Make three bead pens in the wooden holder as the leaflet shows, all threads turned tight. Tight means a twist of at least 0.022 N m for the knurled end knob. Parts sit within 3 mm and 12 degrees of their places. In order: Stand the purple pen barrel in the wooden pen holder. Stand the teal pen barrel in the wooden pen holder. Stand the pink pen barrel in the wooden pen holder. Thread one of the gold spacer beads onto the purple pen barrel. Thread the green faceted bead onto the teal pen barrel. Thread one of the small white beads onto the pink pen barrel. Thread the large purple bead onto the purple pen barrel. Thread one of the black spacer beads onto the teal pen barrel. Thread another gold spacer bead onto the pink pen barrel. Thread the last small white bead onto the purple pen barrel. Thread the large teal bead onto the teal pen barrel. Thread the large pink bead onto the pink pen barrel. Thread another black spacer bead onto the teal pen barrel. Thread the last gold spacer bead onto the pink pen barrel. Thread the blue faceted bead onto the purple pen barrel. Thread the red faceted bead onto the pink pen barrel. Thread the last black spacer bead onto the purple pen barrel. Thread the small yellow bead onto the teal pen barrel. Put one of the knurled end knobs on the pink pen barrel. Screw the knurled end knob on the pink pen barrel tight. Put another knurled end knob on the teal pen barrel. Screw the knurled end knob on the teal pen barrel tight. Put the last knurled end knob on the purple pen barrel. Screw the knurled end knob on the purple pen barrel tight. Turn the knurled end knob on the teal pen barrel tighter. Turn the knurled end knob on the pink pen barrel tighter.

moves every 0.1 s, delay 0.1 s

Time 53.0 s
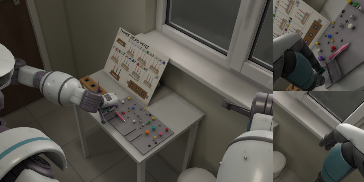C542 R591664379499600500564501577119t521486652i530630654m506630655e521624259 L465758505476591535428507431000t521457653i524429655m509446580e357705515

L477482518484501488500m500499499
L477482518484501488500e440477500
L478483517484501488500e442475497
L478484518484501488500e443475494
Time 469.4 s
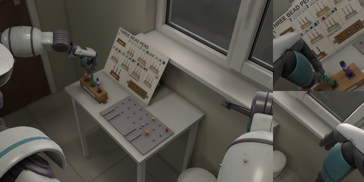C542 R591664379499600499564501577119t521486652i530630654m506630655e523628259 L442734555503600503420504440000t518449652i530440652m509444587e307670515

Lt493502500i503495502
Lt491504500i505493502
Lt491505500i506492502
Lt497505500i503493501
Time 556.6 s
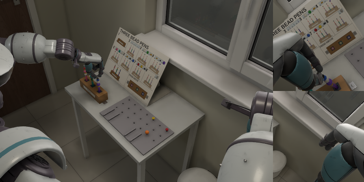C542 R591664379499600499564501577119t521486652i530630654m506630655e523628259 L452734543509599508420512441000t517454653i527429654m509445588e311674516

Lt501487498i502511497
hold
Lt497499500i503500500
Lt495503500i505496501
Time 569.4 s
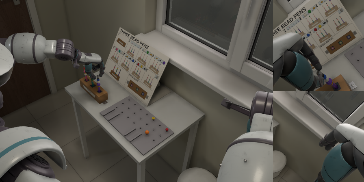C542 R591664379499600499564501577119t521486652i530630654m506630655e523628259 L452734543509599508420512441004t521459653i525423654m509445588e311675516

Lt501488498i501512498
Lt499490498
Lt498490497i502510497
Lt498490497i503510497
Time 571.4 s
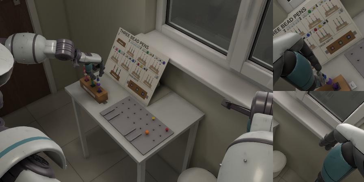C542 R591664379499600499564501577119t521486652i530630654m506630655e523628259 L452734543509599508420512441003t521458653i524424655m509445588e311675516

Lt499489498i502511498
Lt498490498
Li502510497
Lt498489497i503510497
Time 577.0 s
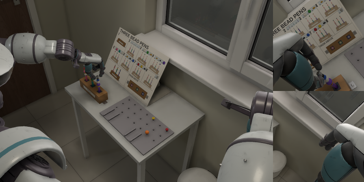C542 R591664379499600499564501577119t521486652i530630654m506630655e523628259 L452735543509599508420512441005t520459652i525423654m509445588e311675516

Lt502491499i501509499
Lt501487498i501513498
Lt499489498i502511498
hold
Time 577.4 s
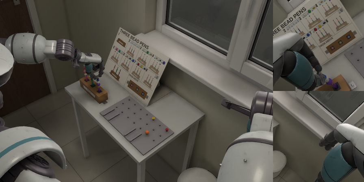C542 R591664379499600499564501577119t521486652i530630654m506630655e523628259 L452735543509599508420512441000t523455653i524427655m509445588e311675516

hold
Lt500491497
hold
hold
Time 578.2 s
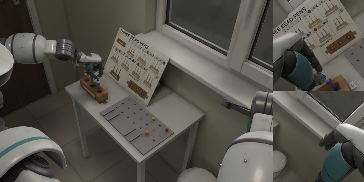C542 R591664379499600499564501577119t521486652i530630654m506630655e523628259 L452734543509599508420512441000t520454653i525428655m509445588e311675516

Lt502497499i500503498
Lt501504500i499496500
Lt501505500i500495500
hold
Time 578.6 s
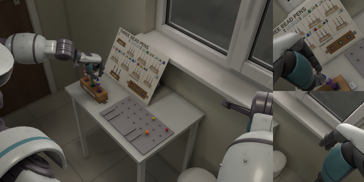C542 R591664379499600499564501577119t521486652i530630654m506630655e523628259 L452735543509599508420512441001t520456653i524426655m509445588e311675516

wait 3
Lm500500501
Lt500502500i499500500m500501504
Lm500501505
Lm500500503
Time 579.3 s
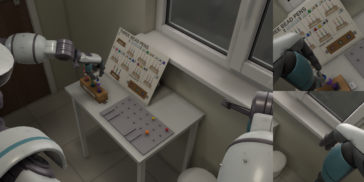C542 R591664379499600499564501577119t521486652i530630654m506630655e523628259 L452735543509599508420512441005t521460653i524422655m509445589e311675516

Lm500500502
L499499501t501500500
hold
hold
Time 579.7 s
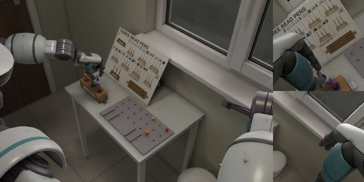C542 R591664379499600499564501577119t521486652i530630654m506630655e523628259 L452734543509599508420512441006t521461653i524422655m509446593e311675516

hold
Lt500498500i500502500
Lt500496500i500504500
hold
Lt500497500i501504500
Lt500497500i501504500
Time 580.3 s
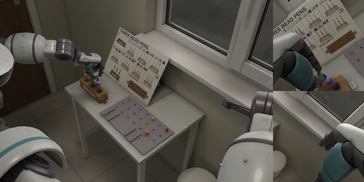C542 R591664379499600499564501577119t521486652i530630654m506630655e523628259 L452734543509599508420512441002t522458653i524425655m509446593e311675516

Lt500497500i501504500
Lt500499499i500502499m500500499
Lt500495498i500505498m500500497
Lt501493497i501507497m500501496
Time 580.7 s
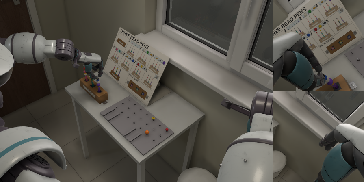C542 R591664379499600499564501577119t521486652i530630654m506630655e523628259 L452734543509599508420512441000t522457653i524427655m509446593e311675516

Lt501493498m500500496
Lm500500496
Lm500500496
Lm500500496
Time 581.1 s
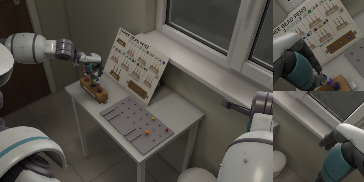C542 R591664379499600499564501577119t521486652i530630654m506630655e523628259 L452734543509599508420512441000t522456652i524428654m509446588e311675516

Lm500500496
hold
Lm500500496
hold
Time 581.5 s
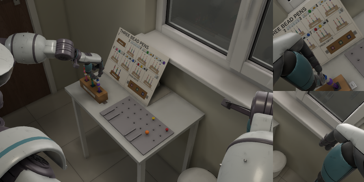C542 R591664379499600499564501577119t521486652i530630654m506630655e523628259 L452734543509599508420512441000t522457652i524428654m509446583e311675516

hold
Lm500499498
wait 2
Lt501495499i501504499m500501502
Lt500504500i501496500m500501504
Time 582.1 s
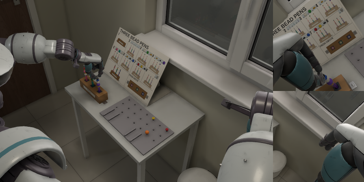C542 R591664379499600499564501577119t521486652i530630654m506630655e523628259 L452734543509599508420512441000t522457652i524428654m509445579e311675516

Lt499505500i500495500m500501504
Lt500504500m500500504
Li499498500
Lm500500503
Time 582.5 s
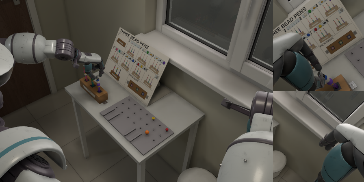C542 R591664379499600499564501577119t521486652i530630654m506630655e523628259 L452734543509599508420512441006t521461652i525424654m509446585e311675516

Lt501500500i499501500
Lt502496499i500504499m500500502
Lt502491498i501509498
Lt502487498i502512498
Lt499490498i502511498m500500501
Lt498491498
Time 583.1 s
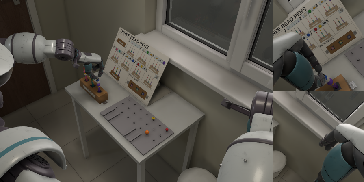C542 R591664379499600499564501577119t521486652i530630654m506630655e523628259 L452734543509599508420512441000t523456652i525428654m509446587e311675516

Lt497490498i502510497
Li503510497
Lt498489498i504511497m500500501
L500501500t498488497
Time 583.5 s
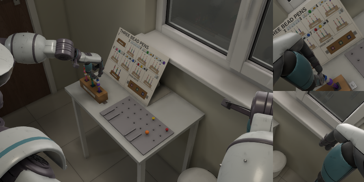C542 R591664379499600499564501577119t521486652i530630654m506630655e523628259 L452734543509599508420512441000t519456653i526429654m509446588e311675516

Lt499487498i503512497
Lt500487498i502512497
hold
Lt497498499i503502499
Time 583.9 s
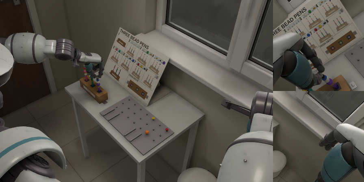C542 R591664379499600499564501577119t521486652i530630654m506630655e523628259 L452734543509599508420512441000t513452653i532432655m509446589e311675516

Lt496501500i505499500
Lt496503500i505497500
Lt499505500i501495500
Lt506508500i495493500
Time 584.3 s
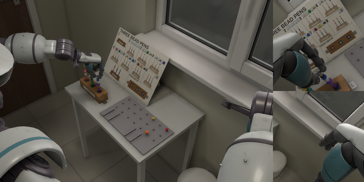C542 R591664379499600499564501577119t521486652i530630654m506630655e523628259 L452734543509599508420512441000t508452652i537433654m509446589e311675516

Lt512508500i489492500
Lt513506500i488494500
Lt509501499i492500499
Lt505494499i498507499
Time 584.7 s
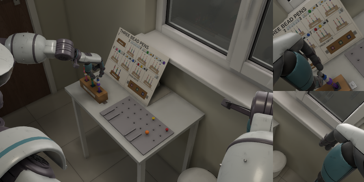C542 R591664379499600499564501577119t521486652i530630654m506630655e523628259 L452734543509599508420512441004t518460653i527424654m509446589e311675516

Lt502489498i501512498
Lt499489498i501512498
Li501510497
Lt498490498i502510497
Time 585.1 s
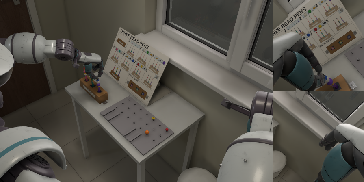C542 R591664379499600499564501577119t521486652i530630654m506630655e523628259 L452734543509599508420512441000t522456652i524429654m509446589e311675516

Li503510497
Lt498489497i504510497
Lt498488497i504511497
Lt498487498i504511497
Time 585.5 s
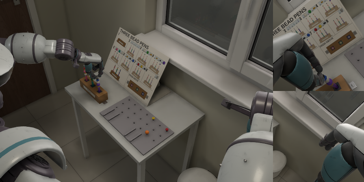C542 R591664379499600499564501577119t521486652i530630654m506630655e523628259 L452734543509599508420512441000t519456653i527429655m509446589e311675516

Li503511497
Lt501487498i502511497
Lt497497500i503502500
Lt496500500i503500500
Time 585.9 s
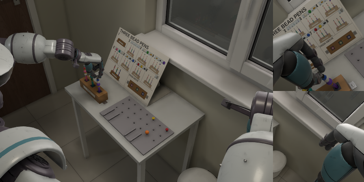C542 R591664379499600499564501577119t521486652i530630654m506630655e523628259 L452734543509599508420512441000t513451653i533433654m509446589e311675516

Lt496502500i505498500
Lt498504500i503496500
Lt503507500i498494500
Lt509509500i491492500
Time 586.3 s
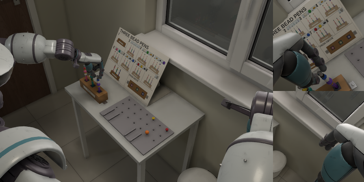C542 R591664379499600499564501577119t521486652i530630654m506630655e523628259 L452734543509599508420512441000t508452653i538432654m509446589e311675516

Lt513507500i488493500
Lt511503500i490497500
Lt506497499i495504499
Lt503491498i499510498
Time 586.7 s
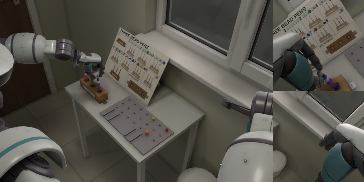C542 R591664379499600499564501577119t521486652i530630654m506630655e523628259 L452734543509599508420512441005t520460653i526424654m509446589e311675516

Lt501488497i501512497
Lt499490498i502510498
Lt498490498i502510497
Li503510497
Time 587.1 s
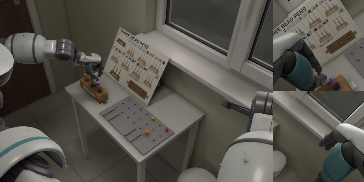C542 R591664379499600499564501577119t521486652i530630654m506630655e523628259 L452734543509599508420512441000t522456652i524429654m509446589e311675516

Lt498489497i504510496
Lt498488497i504511497
Lt498488498i503511497
Lt499488498i502511497
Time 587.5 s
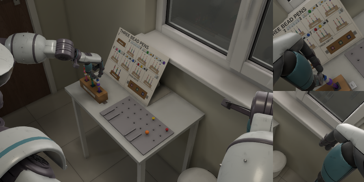C542 R591664379499600499564501577119t521486652i530630654m506630655e523628259 L452734543509599508420512441000t517455652i528430654m509446589e311675516

Lt501488498i502511497
Lt502488498i501511497
Lt497498500i503501500
Lt495501500i505498500
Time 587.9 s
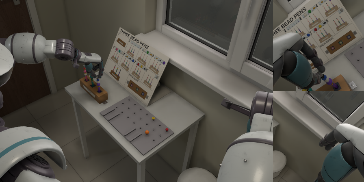C542 R591664379499600499564501577119t521486652i530630654m506630655e523628259 L452734543509599508420512441000t513452652i532433654m509446589e311675516

Lt496503500i504497500
Lt500506500i500494500
Lt507508500i494493500
Lt512508500i489492500
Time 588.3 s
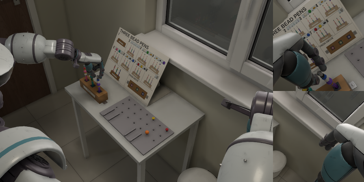C542 R591664379499600499564501577119t521486652i530630654m506630655e523628259 L452734543509599508420512441000t508452652i537432654m509446589e311675516

Lt513506500i489495500
Lt508500499i493501499
Lt504493499i498508499
Lt502488498i501512498
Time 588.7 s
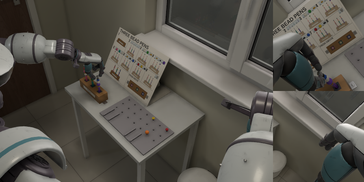C542 R591664379499600499564501577119t521486652i530630654m506630655e523628259 L452734543509599508420512441005t522460652i525424654m509446589e311675516

Lt499489498i502511498
hold
L500501500t498490497i502510497
Lt498490497i503510497
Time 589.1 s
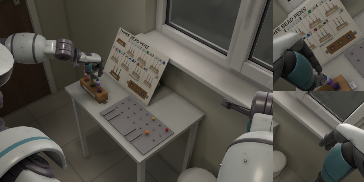C542 R591664379499600499564501577119t521486652i530630654m506630655e523628259 L452734543509599508420512441000t522456652i525429654m509446589e311675516

Lt498489498i504511497
Lt498488498i504511497
Lt499487498i503511497
Lt500487498i502511497
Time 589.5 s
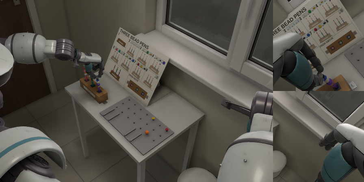C542 R591664379499600499564501577119t521486652i530630654m506630655e523628259 L452734543509599508420512441000t517455653i528430654m509446589e311675516

Li501511497
Lt497499500i503501500
Lt495503500i505495501
Lt493505500i506492501
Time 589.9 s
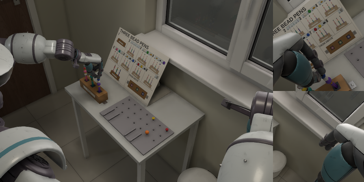C542 R591664379499600499564501577119t521486652i530630654m506630655e523628259 L452734543509599508420512441000t514448652i532439653m509446589e311675516

Lt497506500i503493501
Lt503508500i496492500
Lt510509500i490492500
Lt513507500i488494500
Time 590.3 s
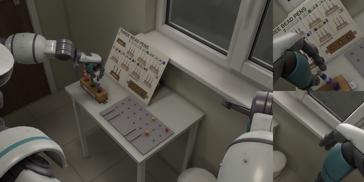C542 R591664379499600499564501577119t521486652i530630654m506630655e523628259 L452735543509599508420512441000t508453652i537431654m509446589e311675516

Lt510502500i491499500
Lt506495499i496505499
Lt503489498i500511498
Lt502488498i502512498
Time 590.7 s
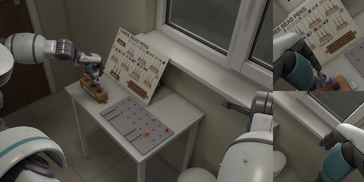C542 R591664379499600499564501577119t521486652i530630654m506630655e523628259 L452734543509599508420512441003t522459652i524426654m509446589e311675516

Lt499490498
Lt498490497i502510497
Lt497490497i502510497
Lt497489497i504511496
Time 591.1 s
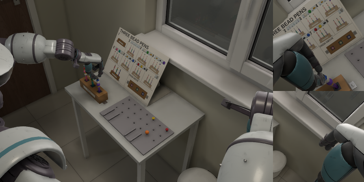C542 R591664379499600499564501577119t521486652i530630654m506630655e523628259 L452734543509599508420512441000t522456652i525429654m509446589e311675516

Lt497488498
Lt497488498i504511497
Lt498488498i503511497
hold
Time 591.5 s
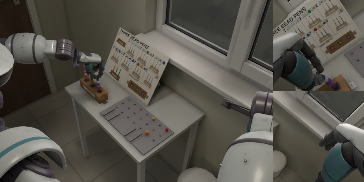C542 R591664379499600499564501577119t521486652i530630654m506630655e523628259 L452734543509599508420512441000t518453652i529432654m509446589e311675516

Lt500491498i501506499
Lt493502500i505494502
Lt490504500i506492502
Lt492505500i505491502
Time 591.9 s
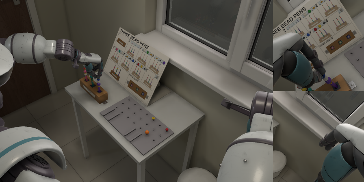C542 R591664379499600499564501577119t521486652i530630654m506630655e523628259 L452734543509599508420512441000t515448652i532439652m509446589e311675516

Lt500508500i500491501
Lt508509500i493492500
Lt513508500i488493500
Lt511504500i489497500
